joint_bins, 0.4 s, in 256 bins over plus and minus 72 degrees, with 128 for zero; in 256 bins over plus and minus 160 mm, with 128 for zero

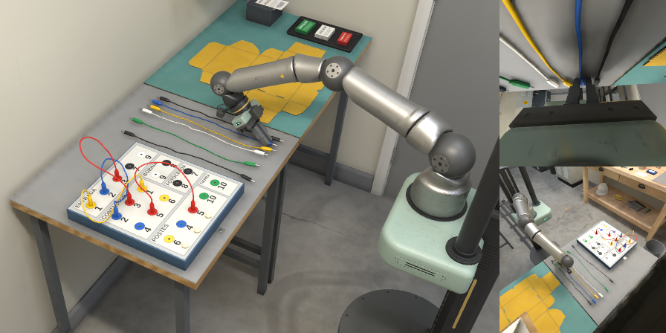R joints 20 77 40 50 144 -109 8, 582 -70 16, -69 -4 -72, 6 -100 0, 11. Torso joints 493. Camera -1 1363 1284, 30 -68 -67, -89 -45 6

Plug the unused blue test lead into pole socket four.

130 120 130 138 131 130 132 0 128
